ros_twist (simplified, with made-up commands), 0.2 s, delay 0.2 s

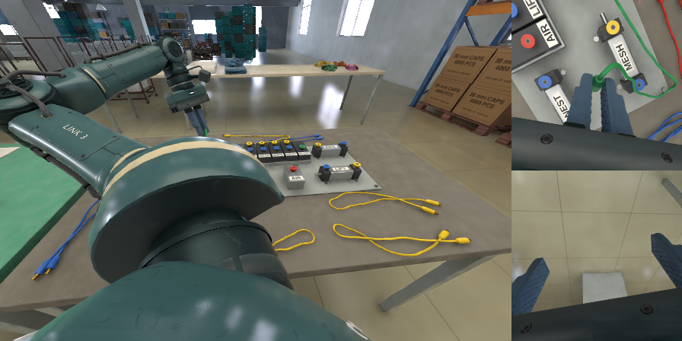R 335 -471 266, 34 0 -94, 0 100 0, 110. L 95 600 180, 20 -29 -94, -82 -57 0, 11. Base. Head 68 39. Camera 62 79 420, 29 72 -63, 93 -38 0

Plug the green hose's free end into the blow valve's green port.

right_twist: {linear: {x: 0.000, y: 0.000, z: 0.000}, angular: {x: 0.00, y: 0.00, z: 0.00}}
right_gripper: {position: 0.110}
left_twist: {linear: {x: 0.049, y: -0.031, z: 0.009}, angular: {x: 0.00, y: 0.00, z: 0.00}}
left_gripper: {position: 0.000}
cmd_vel: {linear: {x: 0.000, y: 0.000}, angular: {z: 0.00}}
head: {pan: 0.00, tilt: 0.00}
